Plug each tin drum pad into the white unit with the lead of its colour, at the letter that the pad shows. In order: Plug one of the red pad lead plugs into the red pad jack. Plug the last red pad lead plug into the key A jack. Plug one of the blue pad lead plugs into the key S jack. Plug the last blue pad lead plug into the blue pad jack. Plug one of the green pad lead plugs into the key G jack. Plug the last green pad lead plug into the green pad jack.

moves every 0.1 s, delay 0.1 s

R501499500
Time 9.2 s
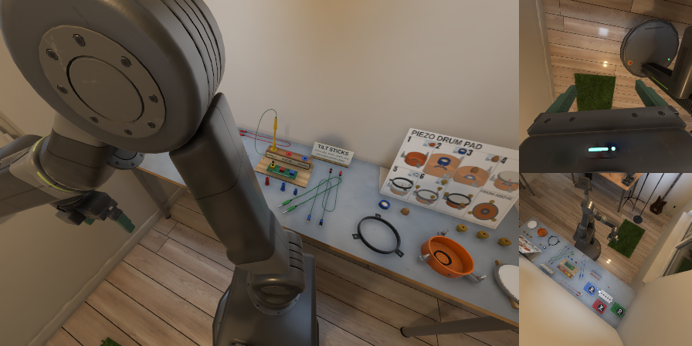C547 R402616310500600500598500481110e481513289 E511547

B501502502
B504507506
R501500501 B509515512
B513523518
B517530523
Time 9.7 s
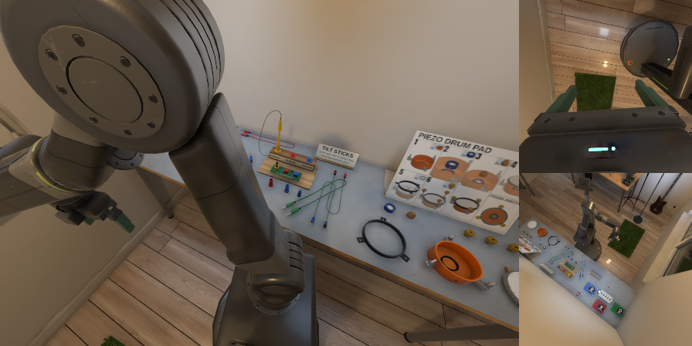C547 R402616310500600500598500481110e480513289 E511547

B521536528
R500500501 B524542533
B527548538
B529552541
B531556544
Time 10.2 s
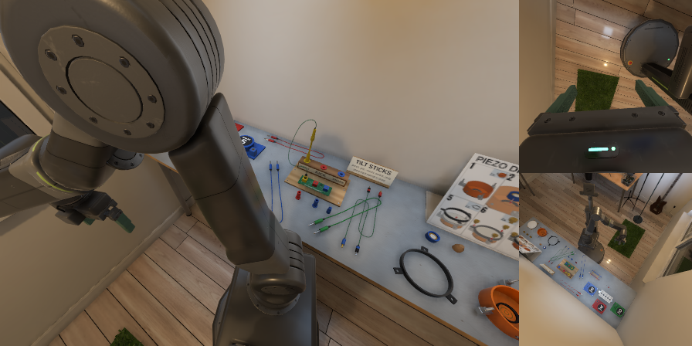C547 R402616310500600500598500481110e480513289 E511547

B532559546
B533561548
B533562549
B534563549
B534562549
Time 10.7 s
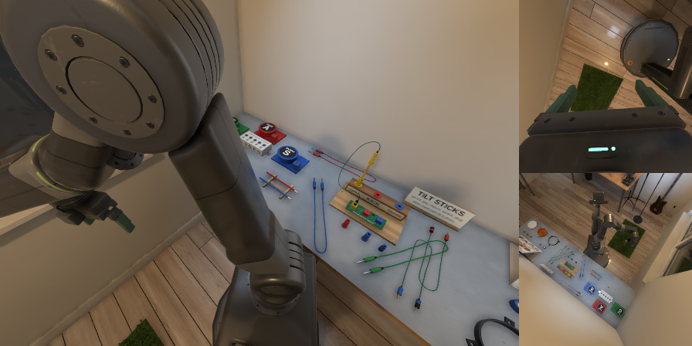C547 R402616310500600500598500481110e480513289 E511547

B533560547
B531557545
B529553542
B526548538
B524543534
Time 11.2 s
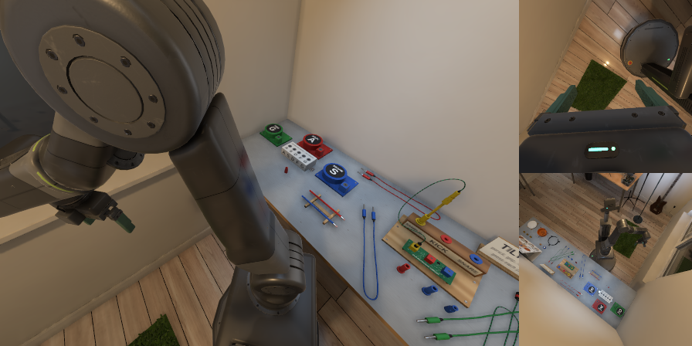C547 R403616310500600500598500481110e481513289 E511547

B521537530
B518531525
B514524519
B510517513
B505509507
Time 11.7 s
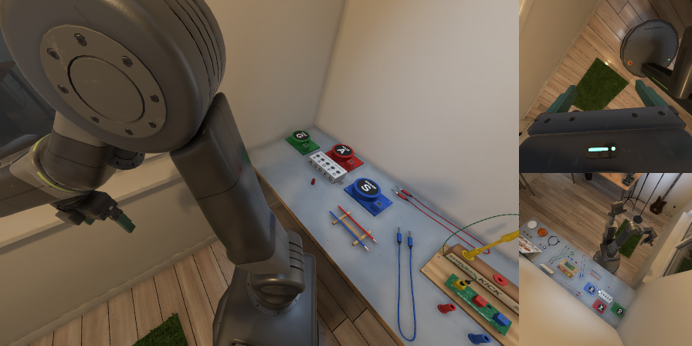C547 R403616310500600500598500481110e481512289 E511547

hold
hold
hold
hold
hold
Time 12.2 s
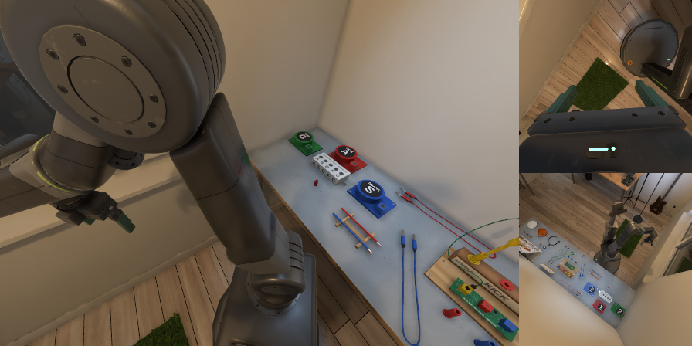C547 R402616310500600500598500481110e481513289 E511547

hold
hold
E493501
E471504
E438508
E406511
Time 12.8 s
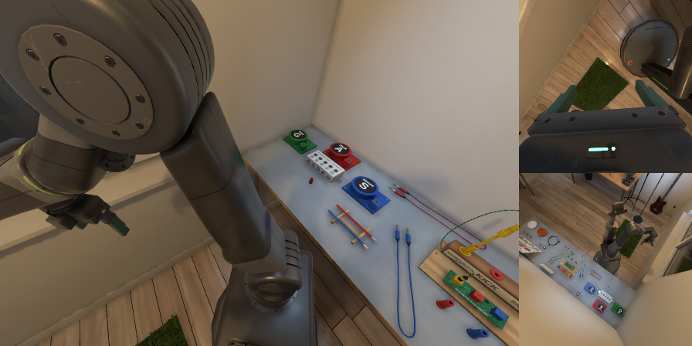C548 R395616300500600500600500491110e475512287 E505548

E385514
E383514
E399512
E431508
hold
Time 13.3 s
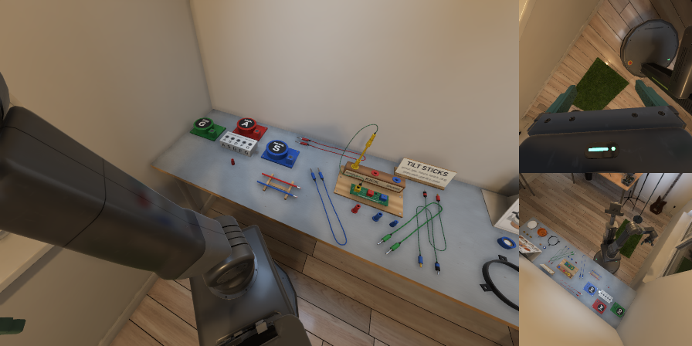C551 R374615235500600500589500545110e449511266 E473552

hold
hold
hold
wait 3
B495495500
B486486499
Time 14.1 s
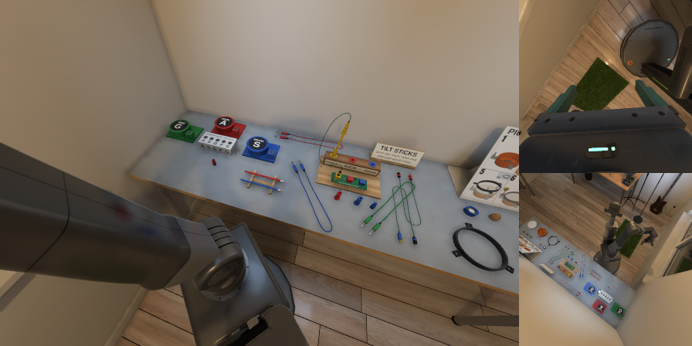C552 R374615228500600500587500549110e448511263 E470552

B475475498
B469468498
B469467499
B475474499
B486486499
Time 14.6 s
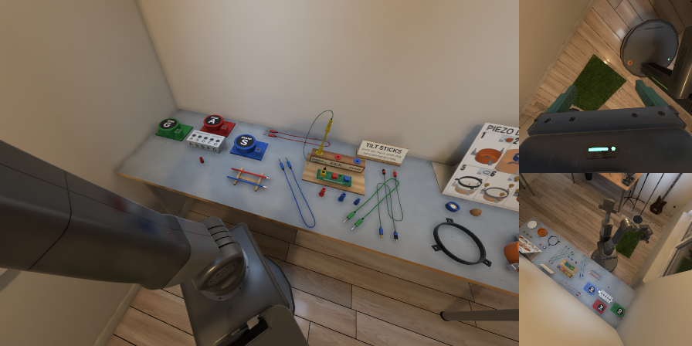C552 R374614228500600500587500549110e448511263 E470552

hold
hold
hold
hold
hold
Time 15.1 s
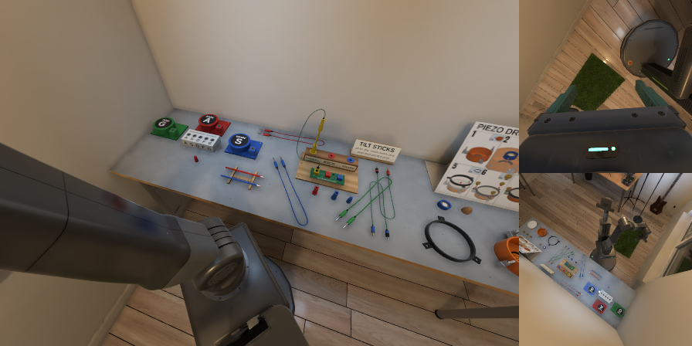C552 R374615228500600500587500549110e448511263 E470552

hold
hold
R500499519498505499460
R500498539497510499460
R502498555496514499460
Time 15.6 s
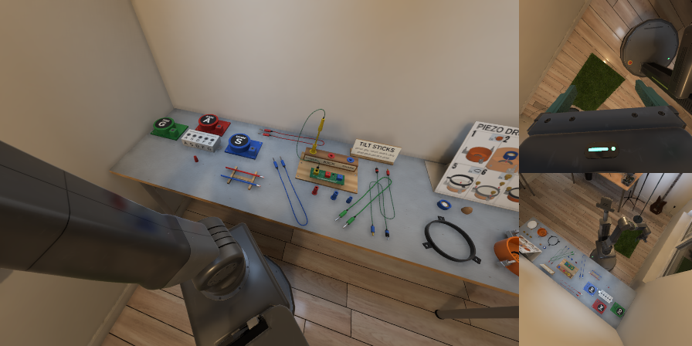C552 R374615233501600498589500545110e449510267 E470552

R505498561496517498500
R508499563495518498460
R511500563495518499474
R515500562496518499500
R518501562496517499500
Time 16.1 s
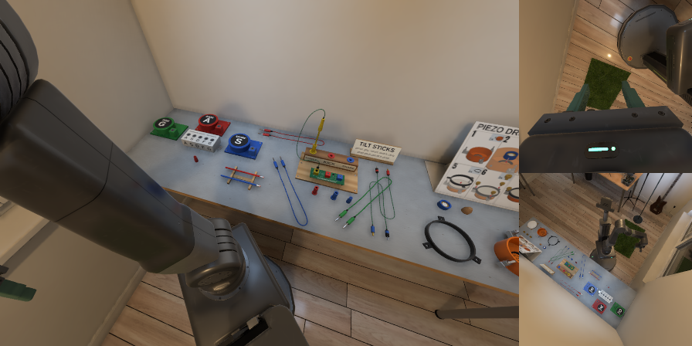C552 R378614265501599489599500515044e457507278 E470552

R521502561495517500500
R523502560495518500500
R525502559496518500500
R527503558496518500500
R529503557496517501500
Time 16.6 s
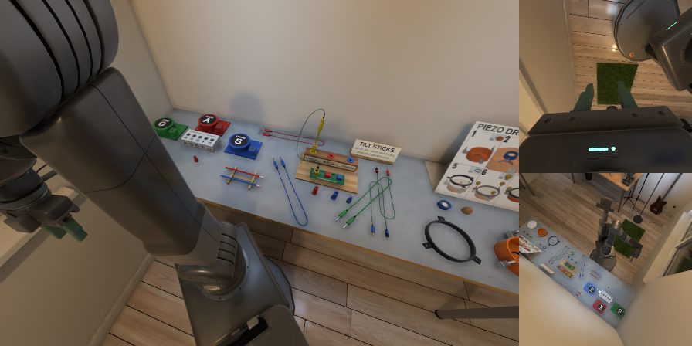C552 R390615297496598479598500482044e465506283 E470552

R530503557496517501500
R532504556496518502500
R533505556496518502500
R534505555496517502500
R534505554496517502500
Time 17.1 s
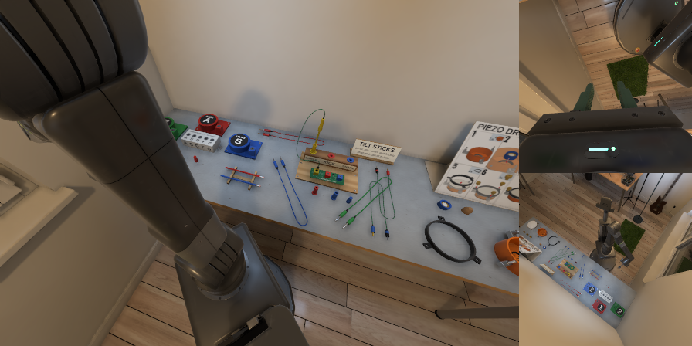C552 R406617327485595473587501451044e465507287 E470552

R535505553496518502500
R536506553496518502500
R537507553497518503500
R538506553497518503500
R539506551497517504500
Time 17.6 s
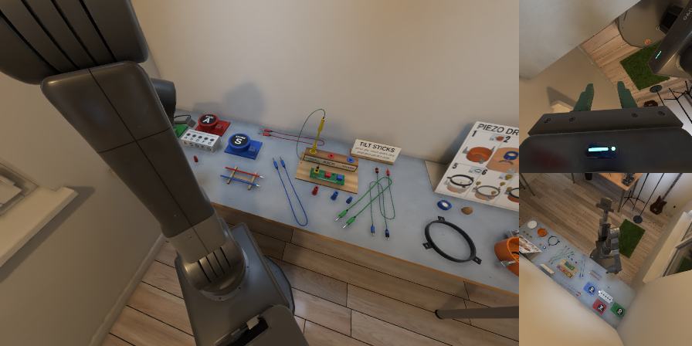C552 R425620354470592473567500425044e463509302 E470552

R540507551497517504500
R540508551498518504500
R540508550498518504500
R541509549498518504500
R541509549499518505500
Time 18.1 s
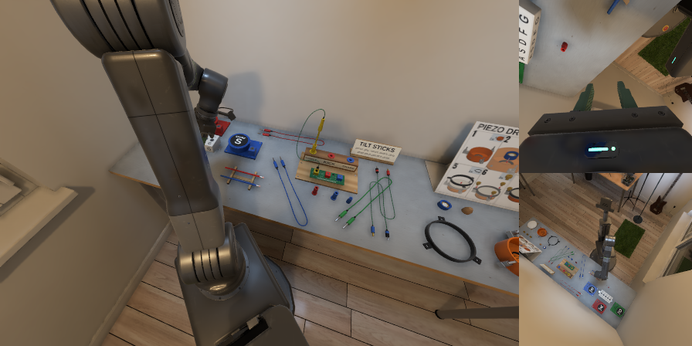C552 R447624382455587481539500408044e469515323 E470552

R541509549499518505500
R541510548499518505500
R541511547500518505500
R542512546500518505500
R542512546500518505500
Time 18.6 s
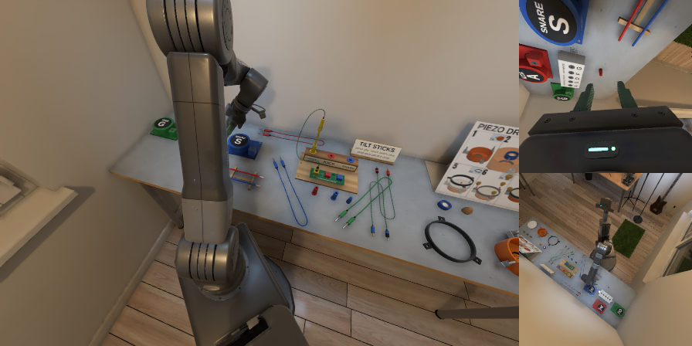C552 R469630408442582496506500400044e482525341 E470552

R542514546501519505500
R541516545502519505500
R541518544502518505500
R540521543502518505500
R539525542502518504500
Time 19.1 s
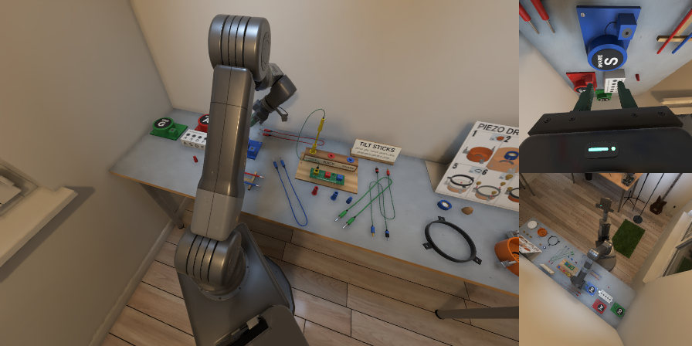C552 R492639433437575517473499404044e497540356 E470552

R536532539503518504500
R531537534503516504500
R521537523502510502500
R511532512501504501500
R503520504
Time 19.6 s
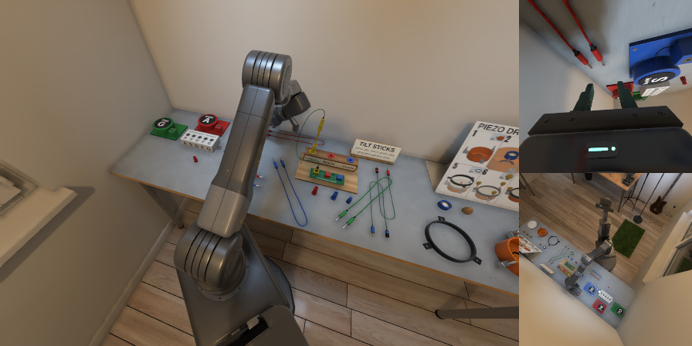C552 R508657450439571535450500414044e507558366 E470552

R500510500
R499503499
hold
hold
hold
